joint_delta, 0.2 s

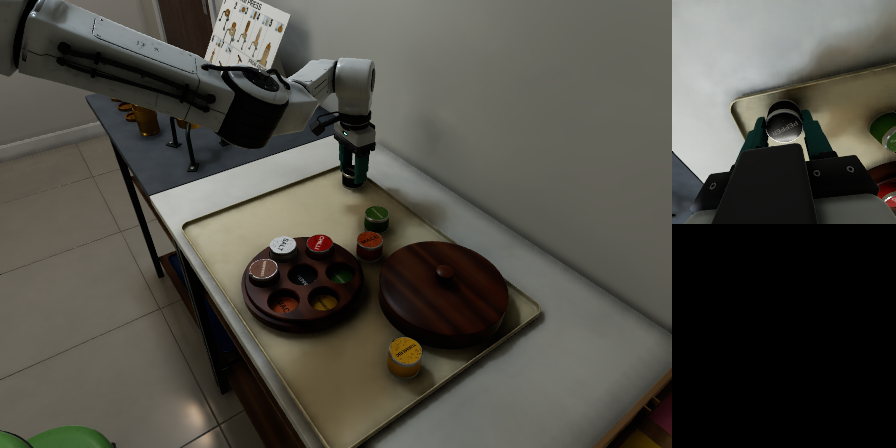R joints 22 60 -87 65 61 -80 44, 942 67 891, 0 0 -100, 0 -100 0, 49. Torso joints 570. Base. Camera 419 -668 1469, 42 65 -63, 84 -54 0

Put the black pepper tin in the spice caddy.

R542512491577505466528485 B500500500
